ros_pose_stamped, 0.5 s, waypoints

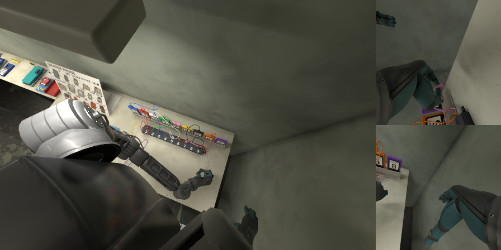R 251 -266 257, -1 0 -100, 100 0 -1, 96, tips 15 -12 123, 21 106 124, 4 106 125, -13 107 122. L 281 -30 109, 62 44 -65, -61 79 -5, 0, tips 17 -35 106, 19 -54 109, 7 -45 63, -10 -43 56. Base. Camera 191 42 970, 19 25 -95, 80 -59 0
right_pose: {position: {x: 0.2507, y: -0.2660, z: 0.2571}, orientation: {x: -0.706, y: -0.708, z: 0.005, w: 0.004}}
right_gripper: {position: 0.0960}
right_thumb: {thumb_x: 0.0149, thumb_y: -0.0120, thumb_z: 0.1231}
right_index: {index_x: 0.0211, index_y: 0.1056, index_z: 0.1242}
right_middle: {middle_x: 0.0039, middle_y: 0.1063, middle_z: 0.1253}
right_ring: {ring_x: -0.0125, ring_y: 0.1067, ring_z: 0.1216}
left_pose: {position: {x: 0.2812, y: -0.0297, z: 0.1087}, orientation: {x: -0.301, y: 0.856, z: 0.112, w: 0.404}}
left_gripper: {position: 0.0000}
left_thumb: {thumb_x: 0.0170, thumb_y: -0.0355, thumb_z: 0.1062}
left_index: {index_x: 0.0191, index_y: -0.0539, index_z: 0.1085}
left_middle: {middle_x: 0.0065, middle_y: -0.0449, middle_z: 0.0626}
left_ring: {ring_x: -0.0102, ring_y: -0.0428, ring_z: 0.0558}
base: {forward: 0.0000, left: 0.0000, turn_left: 0.000}

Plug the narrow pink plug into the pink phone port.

right_pose: {position: {x: 0.2507, y: -0.2659, z: 0.2571}, orientation: {x: -0.706, y: -0.708, z: 0.005, w: 0.004}}
left_pose: {position: {x: 0.1958, y: -0.0046, z: 0.0782}, orientation: {x: -0.368, y: 0.917, z: 0.034, w: 0.148}}
left_gripper: {position: 0.0005}
left_thumb: {thumb_x: 0.0195, thumb_y: -0.0506, thumb_z: 0.0976}
left_index: {index_x: 0.0219, index_y: -0.0392, index_z: 0.0986}
left_middle: {middle_x: 0.0066, middle_y: -0.0447, middle_z: 0.0632}
left_ring: {ring_x: -0.0101, ring_y: -0.0420, ring_z: 0.0564}
